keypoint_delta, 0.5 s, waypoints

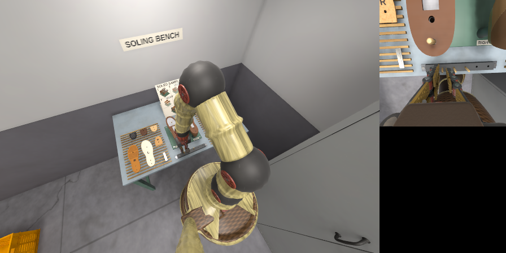R -40 880 351, 0 100 0, 91 0 41, 18. Base. Camera 955, 0 85 53, 100 0 0

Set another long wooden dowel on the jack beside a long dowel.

R500534498499499500499499500 B500500500
